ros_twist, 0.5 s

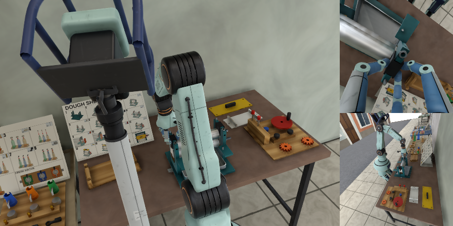R 372 -8 195, -2 -7 -100, -2 100 -7, 22, tips 0 -25 146, 12 11 143, -12 11 143. Base. Camera -534 196 978, 80 -19 -57, -29 -95 -10

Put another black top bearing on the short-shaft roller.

twist: {linear: {x: 0.001, y: 0.001, z: -0.006}, angular: {x: 0.00, y: 0.00, z: 0.00}}
gripper: {position: 0.041}
thumb: {thumb_x: 0.000, thumb_y: -0.041, thumb_z: 0.013}
index: {index_x: 0.039, index_y: 0.025, index_z: 0.014}
middle: {middle_x: -0.039, middle_y: 0.025, middle_z: 0.014}
cmd_vel: {linear: {x: 0.000, y: 0.000}, angular: {z: 0.000}}
